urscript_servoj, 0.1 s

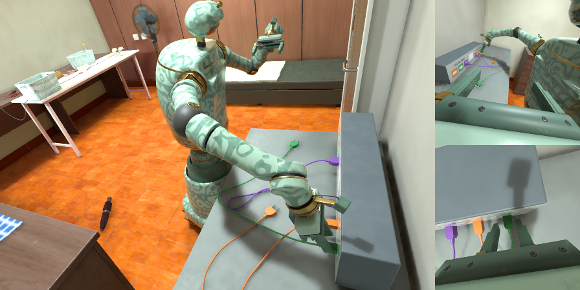R joints -45 109 29 58 138 -55 -4, 542 -673 890, 42 -6 -91, -13 -99 0, 35. L joints 46 44 -6 128 -80 89 -57, 367 129 1120, -14 -97 -19, -99 15 0, 110. Torso joints 239. Base. Camera 456 -1057 1465, -28 77 -57, 96 21 -18
servoj([-0.7797, 1.9092, 0.5020, 1.0203, 2.4139, -0.9623, -0.0746]) # right
rq_move(175) # right
servoj([0.8082, 0.7612, -0.0980, 2.2328, -1.3888, 1.5586, -1.0023]) # left
rq_move(0) # left
set_torso([0.239])
set_base([0.000, 0.000, 0.0000])

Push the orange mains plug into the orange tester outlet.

servoj([-0.5974, 1.8221, 0.4837, 1.1138, 2.3508, -1.1013, -0.0932]) # right
rq_move(140) # right
set_base([0.000, 0.000, 0.0005])
